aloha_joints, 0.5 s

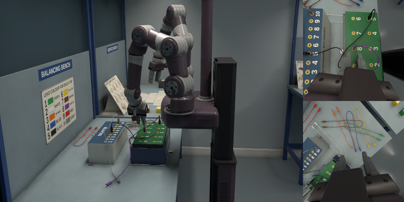R joints 60 -4 19 124 13 29 -36, 243 -452 330, 21 -14 -97, -57 -82 -1, 50. L joints -30 9 51 111 -83 -32 14, 266 -64 184, -8 -55 -83, -98 18 -2, 19. Torso joints 852. Base. Camera 9 1536 696, 12 -96 -24, -99 -12 -2
[-0.519, 0.159, 0.890, 1.931, -1.445, -0.554, 0.250, 0.20, 1.043, -0.072, 0.332, 2.164, 0.233, 0.499, -0.623, 0.53, 0.852, 0.000, 0.000, 0.000]

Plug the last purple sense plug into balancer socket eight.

[-0.296, -0.238, 0.841, 2.238, -1.115, -0.501, -0.142, 0.20, 1.042, -0.073, 0.328, 2.161, 0.229, 0.506, -0.617, 0.53, 0.850, 0.000, 0.000, 0.000]
